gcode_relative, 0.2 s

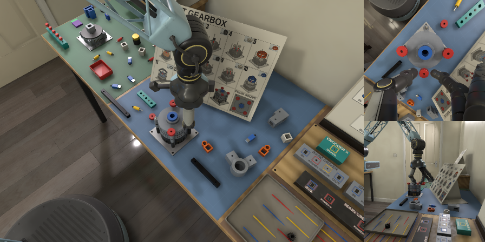R 662 -302 123, 0 0 -100, 84 55 -1, 30, tips 0 -28 176, 30 123 159, 0 26 178, -30 125 157. Camera 331 -525 746, 41 31 -86, 58 -82 -2

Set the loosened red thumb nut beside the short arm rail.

G91 G1 X-0.2 Y-0.2 Z0.0 A0.0 B0.0 C0.0 S26.3
M100 (thumb) 0.0 1.7 -0.4
M100 (middle) 0.0 -3.4 -0.2
